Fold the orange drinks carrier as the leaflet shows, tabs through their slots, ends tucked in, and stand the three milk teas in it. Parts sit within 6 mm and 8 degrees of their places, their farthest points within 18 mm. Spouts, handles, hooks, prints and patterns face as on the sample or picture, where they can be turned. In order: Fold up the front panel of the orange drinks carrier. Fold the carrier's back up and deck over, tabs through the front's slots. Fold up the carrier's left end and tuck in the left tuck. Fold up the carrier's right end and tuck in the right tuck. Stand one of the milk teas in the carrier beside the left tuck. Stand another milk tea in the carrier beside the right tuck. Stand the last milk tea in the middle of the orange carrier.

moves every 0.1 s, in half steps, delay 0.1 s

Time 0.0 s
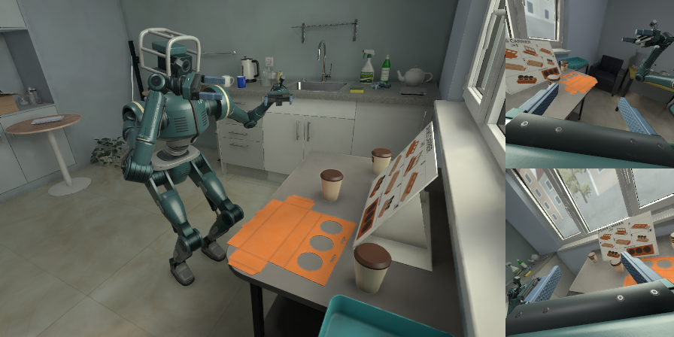C525 R473542497599512501498525403110e398601465 L528577586488510401401502512110e489622673

hold
R500496500 L500496500
R500484500e500484500 L500484500e500484500
R500466500e500466500 L500466500e500466500
R498452501e502452499 L500452500e503454501
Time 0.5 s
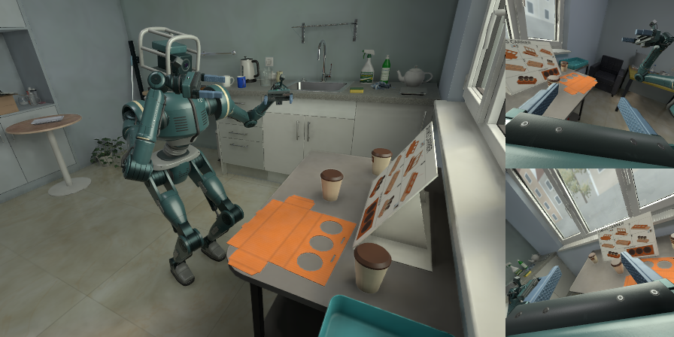C525 R473537497599512501498525403110e398597465 L528572586488510401401502512110e489619673

R500450500e503450498 L500450500e504454500
R500452500e503452501 L500452500e503456501
R500454500e502454499 L500454500e500456500
R500456500e500458500 L500456500e500456500
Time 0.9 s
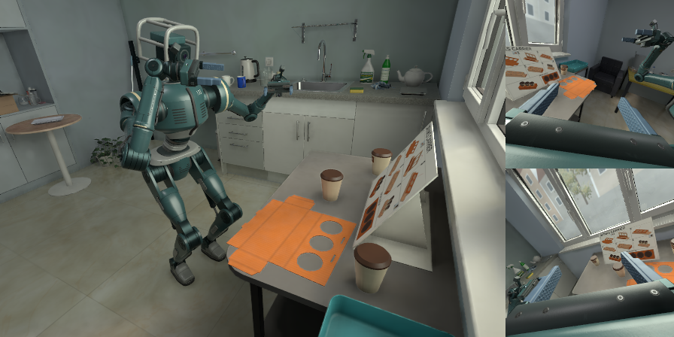C525 R473528498599512501498525403110e398587465 L528563586488510401401502512110e490609674

R500460500e498460501 L500460500e497458499
R500460500e498460501 L500460500e497458499
R500462500e496462500 L500464500e496460500
R500474500e494474501 L500474500e493470500
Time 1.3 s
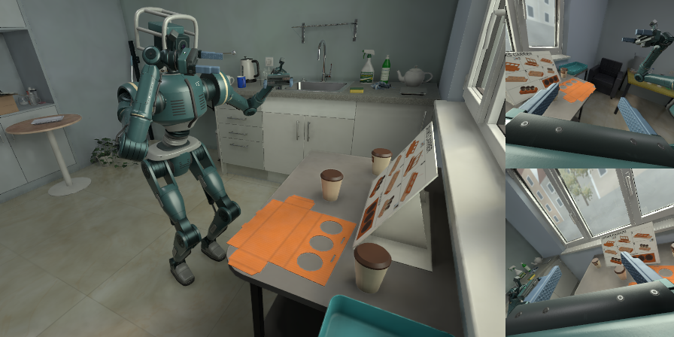C525 R473519498599512501498525403110e398578465 L528555586488510401401502512110e490600674

hold
hold
hold
hold
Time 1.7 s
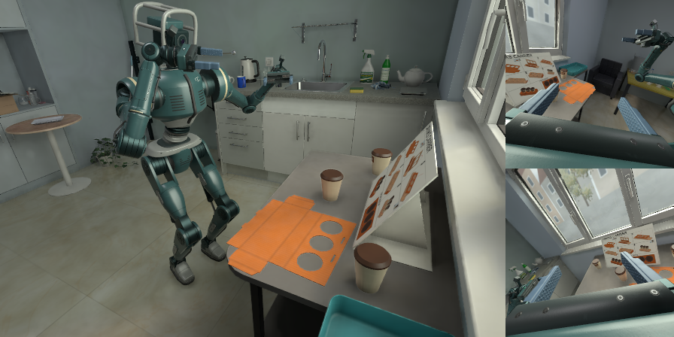C525 R473518498599512501498525403110e398577465 L528554586488510401401502512110e489599673

hold
B501499500
B504497500
B510492500
B517487500
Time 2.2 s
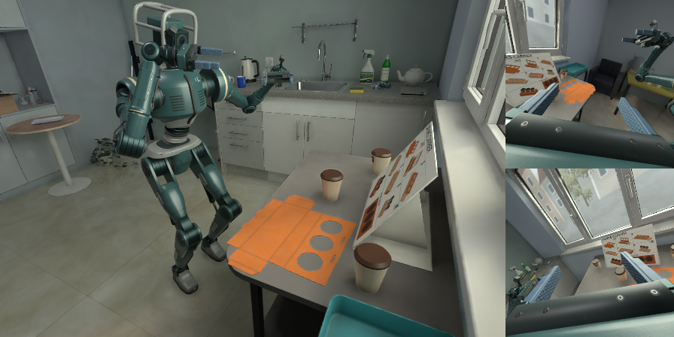C525 R473518496599512501498525403110e398577463 L528554584488510401401502512110e489599671

B524483501
B530479501
B535474501
B540470500
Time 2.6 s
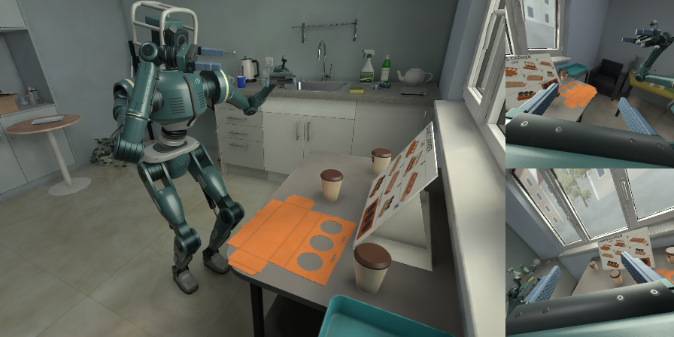C525 R476518482599512501498525403110e401577449 L531554570488510401401502512110e492599657

B544468500
B547466501
B549464501
B551462501
